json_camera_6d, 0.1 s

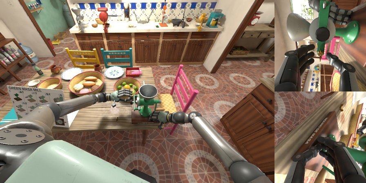R 112 205 815, -67 19 72, -58 -74 -34, 0, tips 0 -5 142, 23 2 146, 0 8 148, -23 2 146. L -53 37 809, 100 -4 2, 1 68 74, 31, tips 0 25 145, 23 -24 147, 0 -24 147, -23 -24 147. Base. Camera 783, 0 -68 -73
{"right": {"position": [0.112, 0.205, 0.815], "rotation": [-0.474, 0.641, -0.604, -0.576, -0.744, -0.338], "gripper": 0.000, "thumb": [0.000, -0.005, 0.142], "index": [0.023, 0.002, 0.146], "middle": [0.000, 0.008, 0.148], "ring": [-0.023, 0.002, 0.146]}, "left": {"position": [-0.053, 0.037, 0.809], "rotation": [0.045, 0.735, -0.676, 0.015, 0.677, 0.736], "gripper": 0.031, "thumb": [0.000, 0.025, 0.145], "index": [0.023, -0.024, 0.147], "middle": [0.000, -0.024, 0.147], "ring": [-0.023, -0.024, 0.147]}, "base": [0.000, 0.000, 0.000]}

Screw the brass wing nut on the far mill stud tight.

{"right": {"position": [0.112, 0.211, 0.819], "rotation": [-0.471, 0.639, -0.608, -0.565, -0.748, -0.348], "gripper": 0.000, "thumb": [0.000, -0.008, 0.143], "index": [0.023, 0.002, 0.146], "middle": [0.000, 0.005, 0.147], "ring": [-0.023, 0.003, 0.146]}, "left": {"position": [-0.058, 0.032, 0.807], "rotation": [0.036, 0.729, -0.683, -0.002, 0.684, 0.730], "gripper": 0.032, "thumb": [0.000, 0.025, 0.145], "index": [0.023, -0.023, 0.147], "middle": [0.000, -0.024, 0.146], "ring": [-0.023, -0.024, 0.147]}, "base": [0.000, 0.000, 0.000]}
